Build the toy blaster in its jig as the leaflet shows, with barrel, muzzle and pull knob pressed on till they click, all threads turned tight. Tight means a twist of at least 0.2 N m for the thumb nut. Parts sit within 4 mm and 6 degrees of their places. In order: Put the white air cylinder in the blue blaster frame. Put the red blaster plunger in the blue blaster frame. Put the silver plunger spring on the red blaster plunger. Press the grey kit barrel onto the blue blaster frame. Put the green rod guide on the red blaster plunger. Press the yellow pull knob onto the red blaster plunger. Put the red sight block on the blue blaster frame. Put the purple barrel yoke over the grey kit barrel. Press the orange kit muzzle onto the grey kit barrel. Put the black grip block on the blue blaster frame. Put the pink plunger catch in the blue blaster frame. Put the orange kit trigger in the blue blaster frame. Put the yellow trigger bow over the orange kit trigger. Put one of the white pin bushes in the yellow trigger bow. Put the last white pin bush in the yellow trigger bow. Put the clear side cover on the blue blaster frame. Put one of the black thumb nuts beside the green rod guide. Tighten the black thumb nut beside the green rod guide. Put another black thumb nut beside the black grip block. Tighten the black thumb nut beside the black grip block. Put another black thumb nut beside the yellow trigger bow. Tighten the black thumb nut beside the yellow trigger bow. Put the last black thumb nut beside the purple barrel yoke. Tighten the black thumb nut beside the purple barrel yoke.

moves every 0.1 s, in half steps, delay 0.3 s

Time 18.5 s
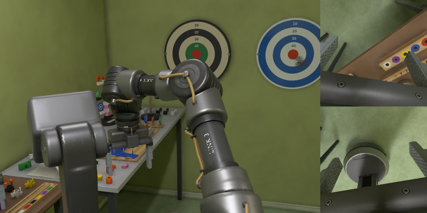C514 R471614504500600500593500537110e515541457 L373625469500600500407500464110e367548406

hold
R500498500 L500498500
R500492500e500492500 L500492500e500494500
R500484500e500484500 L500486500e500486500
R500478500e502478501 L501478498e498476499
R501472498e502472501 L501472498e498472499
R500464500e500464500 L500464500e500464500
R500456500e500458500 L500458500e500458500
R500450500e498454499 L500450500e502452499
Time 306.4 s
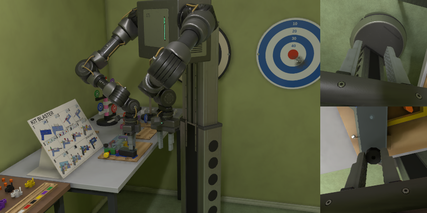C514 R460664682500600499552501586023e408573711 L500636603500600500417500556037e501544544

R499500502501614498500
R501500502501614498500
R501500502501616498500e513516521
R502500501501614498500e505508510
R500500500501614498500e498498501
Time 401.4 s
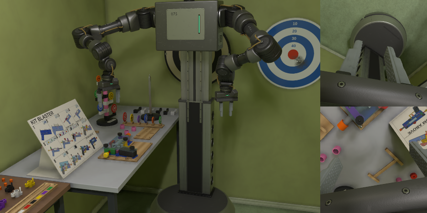C514 R428621736499600500431500428110e390533778 L582636717500600500400500492037e620544672

done
